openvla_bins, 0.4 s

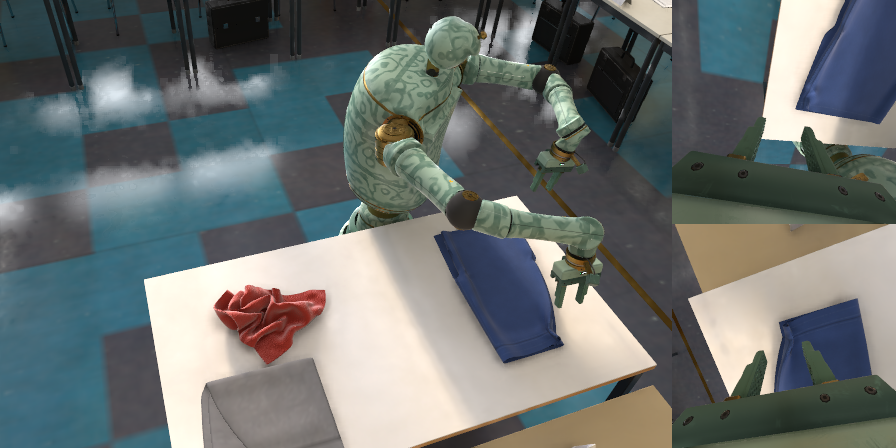R 596 195 1544, 2 83 55, -97 16 -20, 50. L 642 -117 1883, -21 73 65, -92 6 -38, 50. Base. Camera 2150, 4 -71 -70

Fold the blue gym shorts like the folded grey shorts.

117 138 128 135 164 157 123 128 128 128 128 128 128 117 128 128 128
